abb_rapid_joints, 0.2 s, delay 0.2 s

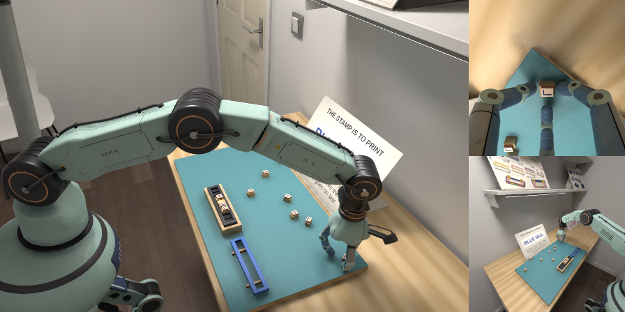R joints 25 56 54 4 62 145, 585 -282 39, 0 0 -100, -99 -14 0, 33, tips 0 -25 147, 21 12 147, -21 12 146. Torso joints 252. Base. Camera 169 -698 755, 26 76 -60, 94 -35 -3
MoveAbsJ [24.9,56.5,53.7,4.5,61.5,145.4], vmax, fine, tool0;
g_MoveTo 33.1;
Set_thumb [0.0,-24.7,146.6];
Set_index [21.1,12.2,146.6];
Set_middle [-21.2,12.4,146.3];
Set_torso [251.8];
Set_base [0.0,0.0,0.0];

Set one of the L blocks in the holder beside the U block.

MoveAbsJ [24.9,56.5,53.7,4.5,61.4,145.4], vmax, fine, tool0;
g_MoveTo 23.7;
Set_thumb [0.0,-19.7,146.6];
Set_index [17.1,10.2,146.5];
Set_middle [-17.2,10.4,146.3];
